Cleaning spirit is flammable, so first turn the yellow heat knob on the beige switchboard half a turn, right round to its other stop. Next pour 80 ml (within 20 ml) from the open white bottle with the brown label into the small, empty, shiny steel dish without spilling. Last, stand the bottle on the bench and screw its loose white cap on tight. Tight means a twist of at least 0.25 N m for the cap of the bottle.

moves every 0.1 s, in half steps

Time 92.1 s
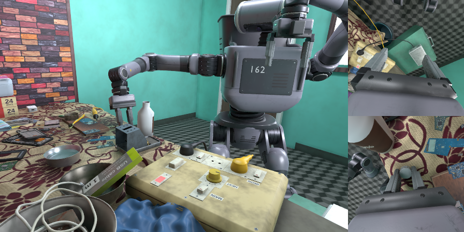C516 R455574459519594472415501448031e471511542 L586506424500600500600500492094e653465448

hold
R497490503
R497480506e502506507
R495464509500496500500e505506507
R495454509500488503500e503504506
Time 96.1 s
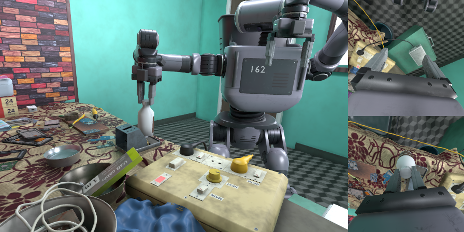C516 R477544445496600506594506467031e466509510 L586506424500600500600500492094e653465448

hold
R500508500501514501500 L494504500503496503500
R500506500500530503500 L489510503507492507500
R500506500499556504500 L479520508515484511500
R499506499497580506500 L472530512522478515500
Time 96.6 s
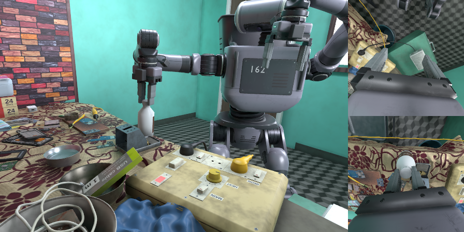C516 R477544445496600506581507442031e466509510 L583509425494600507600506500094e653467446

R499506499497596506500 L462538514528470520500
R497506500497602506500 L455544516531464526500
R499506501496604507500 L450546519534460528500
R499506501495606506500 L450546519537460528500
R500506500496606507500 L448546518537460528500
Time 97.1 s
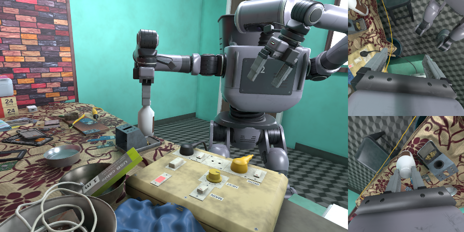C516 R476544445496600506503506400031e466510510 L571521429466589529590523537094e657478439

R499506499496608507500 L445546515537458528500e527546476
R499506499496608507500 L443548515534460528500
R499506499495606506500 L441550514534460528500
R500506500496606507500 L438552514537460528500
R500506500496606507500 L437552512537460528500
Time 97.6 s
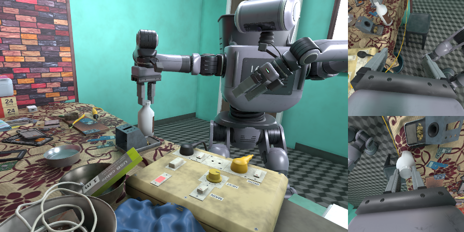C516 R477545445497600507420502440031e466510510 L556534434433566536563524574094e662492433

R500506500495606509500 L431554513534460528500
R499506499495606509500 L428556513534458528500
R499506499496608507500 L427558511534460528500
R499506499496608507500 L430558509532462527500
R499506499495606509500 L438550505528466523500
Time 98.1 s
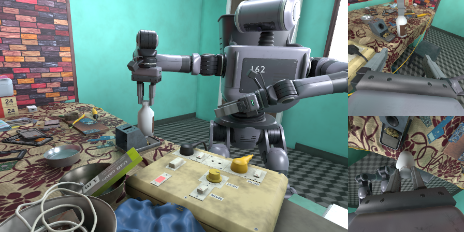C516 R477545445497600507405495530031e466510510 L538548437410536523528509596094e659512431

R500506497495606509500 L449542505523470519500
R500506497496606507500 L465530503516480515500
R499506499496606507500 L479518502509488508500
R500506500496606507500 L490508502504494504500
R500506500496606507500e500494503
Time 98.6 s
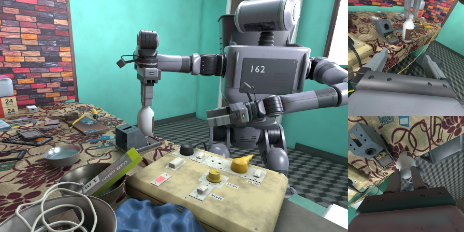C516 R477545445497600506469494595031e466510510 L531554438404526514514499599094e654524433

R499506499496602507500
R499506499497594506500 L500500497
R499506499499570504500
R500506500500546503500
R500506503500524500500
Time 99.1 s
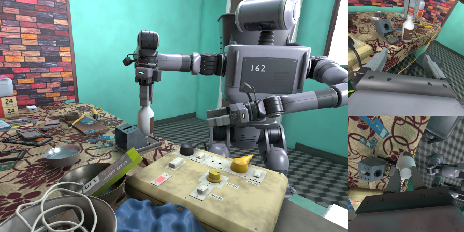C516 R477545445496600505530496595031e466509510 L531553437404526514514500599094e654525433

R499506501500510500500
R499506501
hold
R499504501
R501498501501496499500
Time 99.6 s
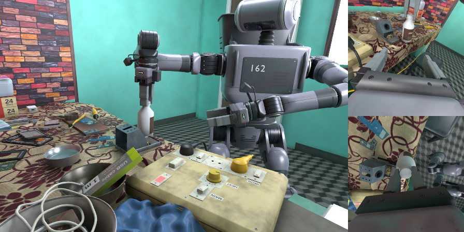C516 R477545445496600505532496595031e466509511 L531553437404526514514500599094e654525433

R504488501501488499500
R511470500501476499500
R520456496499464499500
R531458493499456499500
R544468494500452497500
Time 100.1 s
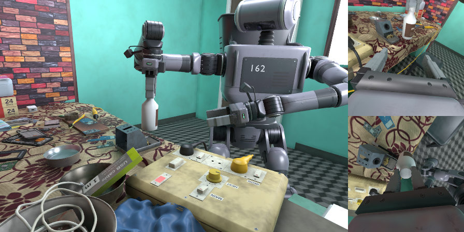C516 R482537444496600504504496600031e466509508 L531553437404526514514500599094e654525433

R561482493500446497500
R570490491498440496500
R579494488498436496500
R579496488498438496500
R579496491498438496500
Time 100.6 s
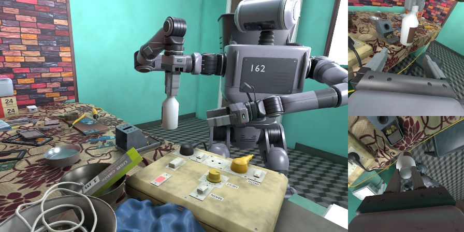C516 R501535442498600501451498587031e468509499 L531553437404526514514500599094e654525433

R576496491498440496500
R568496492498448496500e513492463
R553498492500458497500e509486473
R537498496500472497500e506488481
R521498498499482499500e505494488
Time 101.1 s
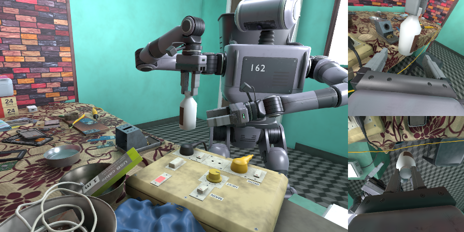C516 R516534440500600500422500562031e471507490 L531553437404526514514500599094e654525433

R510500498e503500494
R504500498500496500500e500502497
Re500496500
hold
hold
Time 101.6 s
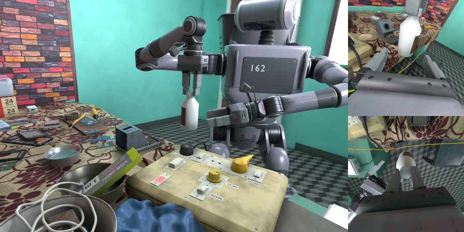C516 R517534440500600500420500560031e471506489 L531554437404526514514500599094e654525433

hold
L490500502500500500488
L479500505
L461500507
L445500509
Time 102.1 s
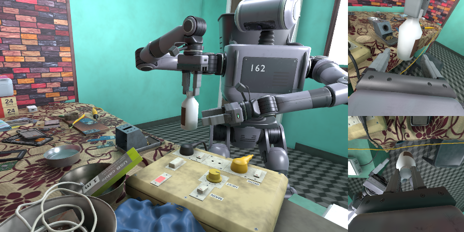C516 R517534440500600500420500560031e471506489 L525553438404526514515500599082e650525434

L437500510
L440500510
L455500507
L472500507497500500500
L487500502
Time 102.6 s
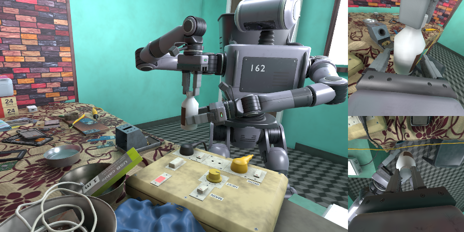C516 R516534440500600500420500560031e471506489 L513554440404526514515500599082e637526438

hold
L500500500
L500500500500498500460
L500500500500498500460
L500500500500500500460
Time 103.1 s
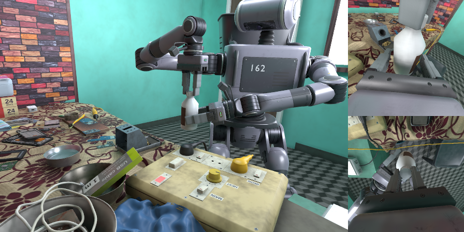C516 R516534440500600500420500560031e471506489 L513554440404526513514501599063e636526438

L500500500500502500460
L500500500500500500490
L500500500501500499490
L500500500501500499490
L500500500
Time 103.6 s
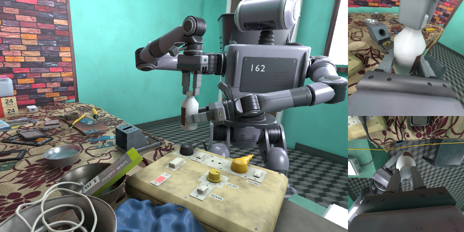C516 R516534440500600500420500560031e471506489 L513554440404526513514500599059e636525438

hold
hold
hold
hold
R501500501500504500500
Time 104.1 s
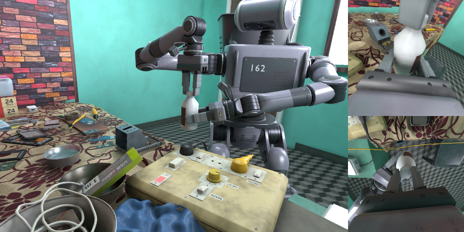C516 R516534440500600500420500560031e471506489 L513554440404526513514500599059e636525438

R501500501500512500500
R500498500499522499500
R500498500499532499500
R500500500500542500500
R500500500500548500500
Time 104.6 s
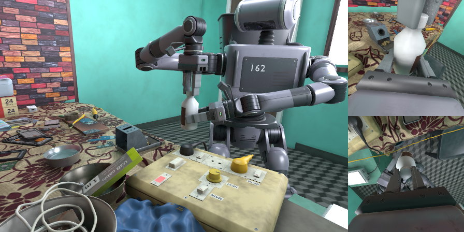C516 R517534440500600500438500578031e471506489 L513554441405527515515500599059e636525438

R501500499499550499500
R500498500499550499500
R500498500500548500500
R500500500500542500500
R500500500500530500500
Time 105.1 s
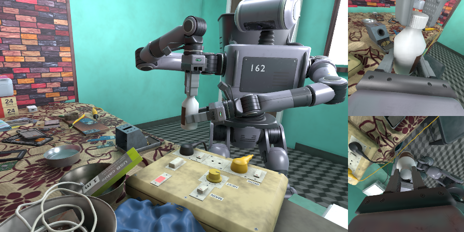C516 R516534440500600500472500596031e471506489 L513554441405526515516501599059e636526438

R501500501499518499500
R501500501500510497500
hold
hold
R503498500500502500500 L499500499501496501535
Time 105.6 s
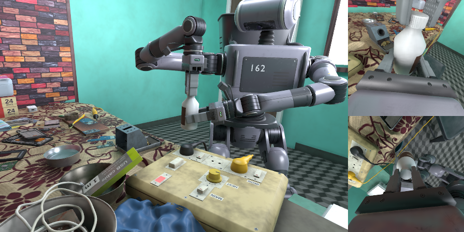C516 R516534440500600499477501597031e471506490 L513554441405526515516501599059e636526438

hold
hold
R500500500 L499500499501498499500
hold
hold
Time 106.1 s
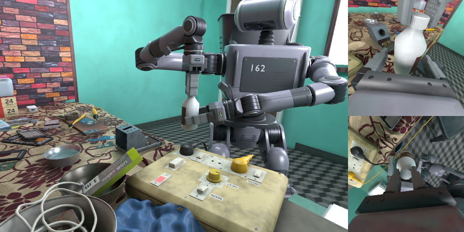C516 R517534440500600499478501598030e471506489 L513554440404526514514500599094e636526438

R496500502500502500500 L503502500
R487500502501506501500 L513502498
R472500504501514501500 L528500496
R454502506501526501500 L546500494
R435504508503538503500 L558500491
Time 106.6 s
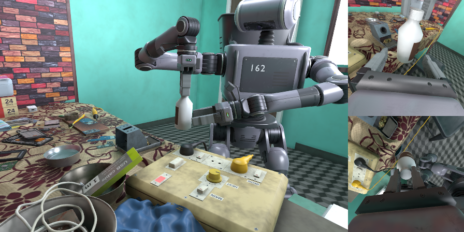C516 R509534441500600501492499600030e470507493 L520554439404526514514500599094e642525436

R421504509502546504500 L562500492
R411504511502552504500 L552500494
R407504512503554506500 L537500496
R413504512504552504500 L518500498
R423506510502546504500 L507500498
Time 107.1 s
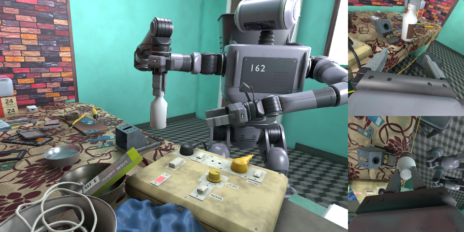C516 R487536443497600504538497593030e467508504 L530554438404526514514500599094e653524433

R437514510502540504500
R454528506502536504500
R470536503501528501500
R483532501501518501500
R492524500
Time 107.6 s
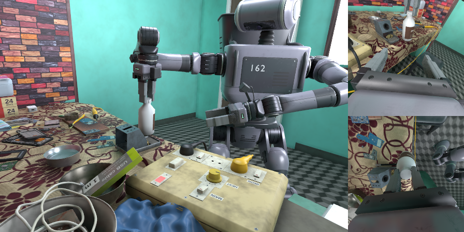C516 R477543445496600506560497580030e466509509 L530554438404526514514500599094e653524433

R496520502499504501500
R499514501
R501506501500500500500
hold
L500500500
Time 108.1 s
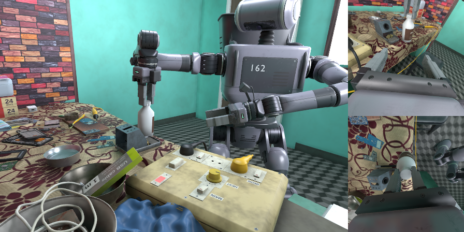C516 R477545445496600506561498580030e466509511 L530554438404526514514500599094e653524433

hold
R500500500500500500500
hold
hold
hold
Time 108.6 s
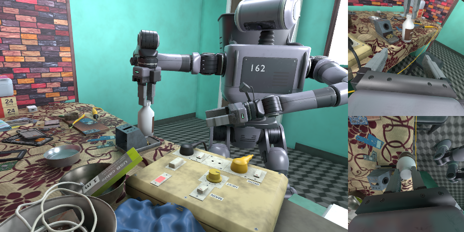C516 R477545445496600506561498579030e466509511 L530554438404526514514500599094e653524433

R500500500500500500530
hold
hold
hold
hold
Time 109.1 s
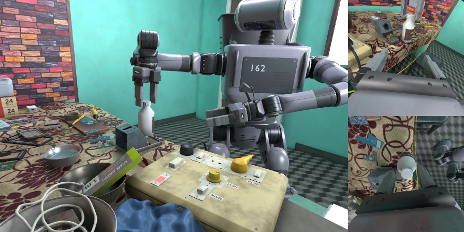C516 R477545445496600506561498579060e466509511 L530554438404526514514500599094e653524433

hold
R500496500
R501486499
R503472497
R501452496496498504500
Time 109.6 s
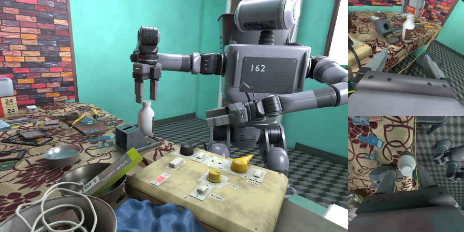C516 R477541444496600505561498580060e466509510 L530554438404526514514500599094e653524433

R500440492486498512500
R498440490478500521500
R495448490475500521500
R495462493479500516500
R498478496488500510500
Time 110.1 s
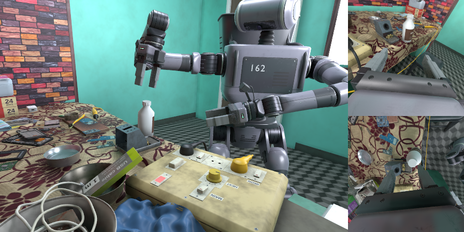C516 R476528442480597488559522578060e466507510 L530554438404526514514500599094e653524433

hold
R500498500499500501500
hold
hold
hold
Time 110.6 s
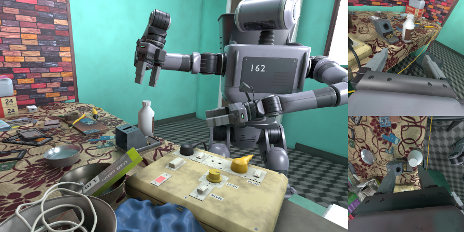C516 R476527442479597486558523578060e466507510 L530554438404526514514500599094e653524433

hold
hold
hold
hold
hold
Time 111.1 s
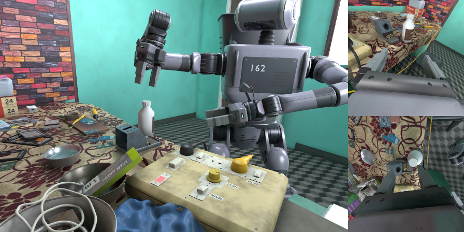C516 R476527442479597487558523578060e466507510 L530554438404526514514500599094e653524433

hold
hold
hold
hold
hold
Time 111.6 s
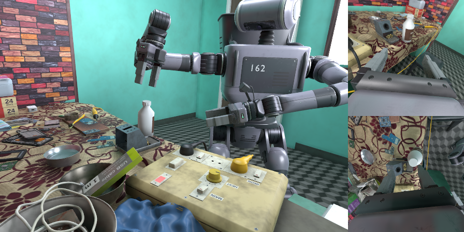C516 R476527442479597487558523578060e466507510 L530554438404526514514500599094e653524433

done
